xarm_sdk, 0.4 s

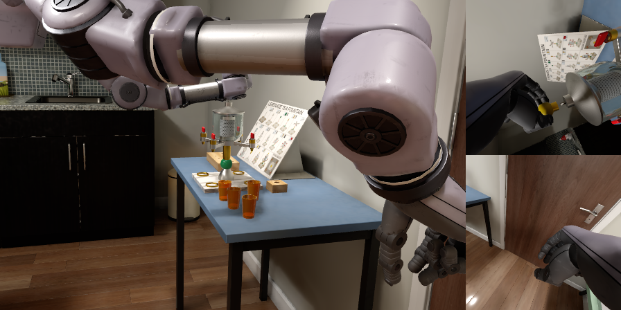R 467 -707 236, 3 26 -96, 100 2 4, 19, tips 14 30 125, 22 64 125, 5 63 125, -11 40 66, -27 38 60. L 632 394 344, -22 91 -35, -97 -24 -1, 24, tips 15 -27 124, 22 -65 126, 5 -66 125, -12 -43 55, -28 -40 51. Base. Camera 160 -1033 440, 32 92 -21, 95 -32 3
right.set_servo_cartesian([467.3, -706.8, 236.5, 177.6, -15.3, 91.7])
right.set_gripper_position(166)
right.move_thumb(14.4, 29.8, 124.6)
right.move_index(22.0, 63.9, 125.2)
right.move_middle(5.0, 63.2, 125.4)
right.move_ring(-11.3, 40.2, 66.0)
right.move_little(-27.1, 37.8, 59.7)
left.set_servo_cartesian([632.3, 394.0, 343.8, -177.6, 69.7, -74.0])
left.set_gripper_position(210)
left.move_thumb(15.0, -26.9, 124.4)
left.move_index(22.1, -65.5, 126.0)
left.move_middle(5.0, -65.8, 125.0)
left.move_ring(-11.8, -42.9, 55.3)
left.move_little(-27.8, -40.4, 51.0)
base.move(0.0, 0.0, 0.0)

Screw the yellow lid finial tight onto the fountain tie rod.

right.set_servo_cartesian([467.4, -706.6, 236.3, 177.6, -15.2, 91.7])
left.set_servo_cartesian([632.3, 394.0, 333.4, -176.4, 68.9, -73.0])
left.set_gripper_position(78)
left.move_thumb(18.2, -48.7, 117.5)
left.move_index(21.1, -51.6, 122.0)
left.move_middle(5.0, -56.7, 121.4)
left.move_ring(-11.7, -43.0, 55.2)
left.move_little(-27.6, -40.5, 51.0)
